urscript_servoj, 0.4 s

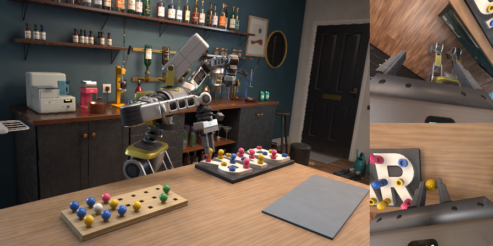R joints 85 84 -71 130 -95 95 63, 358 -342 124, 24 -9 -97, -31 -95 1, 25. L joints -16 126 48 115 -47 97 -132, 314 254 284, 0 0 -100, 0 -100 0, 110. Torso joints 372. Base. Camera 619 -1512 473, -30 93 -20, 95 31 6
servoj([1.4845, 1.4657, -1.2421, 2.2723, -1.6609, 1.6544, 1.1040]) # right
rq_move(197) # right
servoj([-0.2713, 2.1970, 0.8398, 2.0034, -0.8144, 1.6995, -2.3052]) # left
rq_move(0) # left
set_torso([0.372])
set_base([0.000, 0.000, 0.0000])

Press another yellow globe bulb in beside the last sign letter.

servoj([1.5243, 1.1914, -1.3089, 2.2195, -1.6852, 1.6312, 1.0727]) # right
rq_move(218) # right
servoj([-0.2705, 2.1972, 0.8393, 2.0036, -0.8134, 1.6992, -2.3051]) # left
